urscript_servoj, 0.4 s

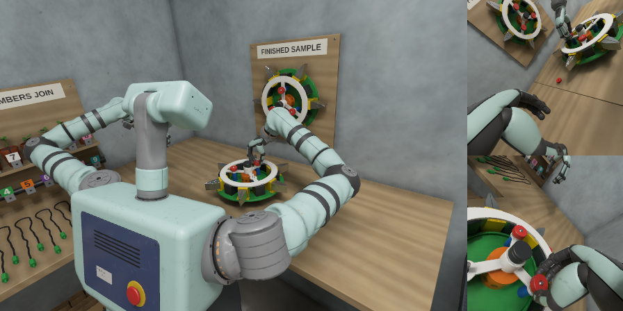R joints 94 44 -45 88 121 -93 14, 574 -19 951, -1 0 -100, 24 97 0, 15, tips 7 25 103, 21 52 105, 5 53 105. L joints 114 116 -78 113 143 -78 10, 468 367 1019, -1 -1 -100, -82 57 0, 49, tips 13 -9 104, 20 -70 105, 5 -70 105. Torso joints 119. Base. Camera -178 -394 1363, 77 49 -41, 49 -87 -11
servoj([1.6415, 0.7653, -0.7775, 1.5322, 2.1139, -1.6272, 0.2418]) # right
rq_move(208) # right
set_thumb([0.007, 0.025, 0.103]) # right
set_index([0.021, 0.052, 0.105]) # right
set_middle([0.005, 0.053, 0.105]) # right
servoj([1.9952, 2.0326, -1.3542, 1.9686, 2.4874, -1.3697, 0.1820]) # left
rq_move(102) # left
set_thumb([0.013, -0.009, 0.104]) # left
set_index([0.020, -0.070, 0.105]) # left
set_middle([0.005, -0.070, 0.105]) # left
set_torso([0.119])
set_base([0.000, 0.000, 0.0000])

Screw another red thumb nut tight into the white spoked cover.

servoj([1.7145, 0.8466, -0.9219, 1.7412, 1.7814, -1.5609, 0.9654]) # right
rq_move(254) # right
set_thumb([0.022, 0.055, 0.089]) # right
set_index([0.018, 0.038, 0.099]) # right
set_middle([0.004, 0.039, 0.098]) # right
set_thumb([0.013, -0.009, 0.105]) # left
set_base([0.000, 0.000, 0.0004])
